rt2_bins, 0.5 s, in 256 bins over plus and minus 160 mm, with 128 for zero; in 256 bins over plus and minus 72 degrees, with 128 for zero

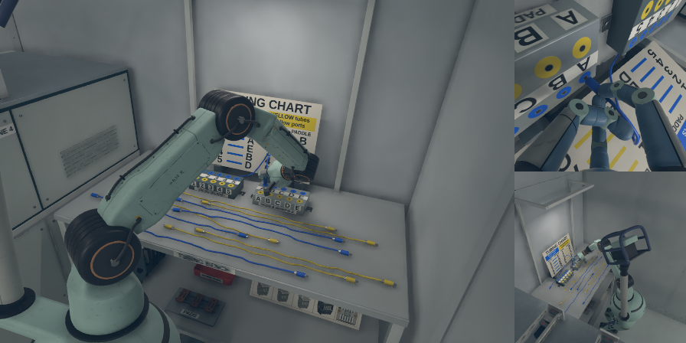R 596 -181 82, 56 59 -58, 38 44 81, 14, tips 0 28 100, 8 2 143, -8 2 142. Base. Camera -447 -423 712, 84 22 -49, 28 -96 4

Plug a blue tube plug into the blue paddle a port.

0 129 126 118 128 128 128 253 128 128 130 128 128 128 128 128 128 128 128 128
